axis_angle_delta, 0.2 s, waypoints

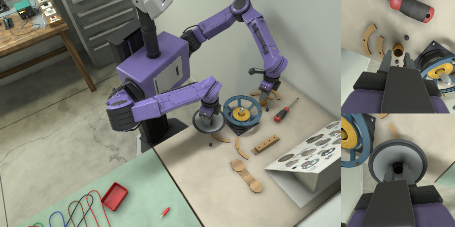R 407 -57 119, 1 1 -100, 20 -98 0, 27. L 521 251 66, 0 -1 -100, 1 -100 1, 35. Base. Camera 743 -567 1000, -45 39 -80, 75 65 -10

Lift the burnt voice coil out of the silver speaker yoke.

right position: -0.8 -1.6 -4.5; rotation: -0.68 0.73 0.07 0.5; gripper: 2.5
left position: 0.0 0.0 0.0
base: 0.0 0.0 0.0
